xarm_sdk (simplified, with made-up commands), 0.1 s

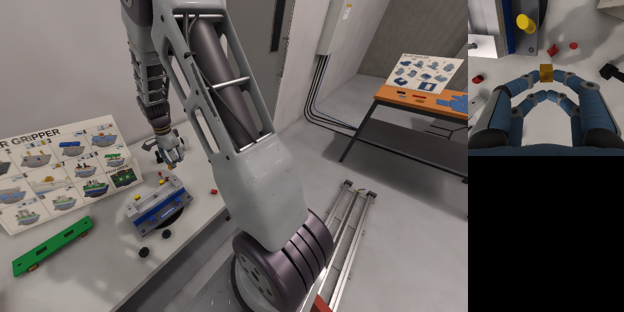R 786 -61 89, -5 -1 -100, 99 10 -5, 15, tips 18 -15 146, 18 17 146, -18 7 143, -18 -5 143. Base. Camera 258 129 564, 51 -54 -66, -73 -69 0
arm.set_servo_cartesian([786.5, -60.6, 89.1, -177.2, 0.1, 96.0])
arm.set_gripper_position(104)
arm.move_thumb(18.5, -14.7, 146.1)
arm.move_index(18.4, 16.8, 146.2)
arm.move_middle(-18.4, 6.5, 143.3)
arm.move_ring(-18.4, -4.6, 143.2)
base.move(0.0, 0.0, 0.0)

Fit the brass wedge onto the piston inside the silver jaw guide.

arm.set_servo_cartesian([756.0, -21.5, 113.1, -175.1, -0.2, 94.0])
arm.set_gripper_position(4)
arm.move_thumb(18.5, -1.6, 140.3)
arm.move_index(18.4, -3.3, 137.5)
arm.move_middle(-18.4, -5.4, 137.4)
arm.move_ring(-18.4, 7.4, 136.6)
base.move(0.0, 0.1, 0.0)
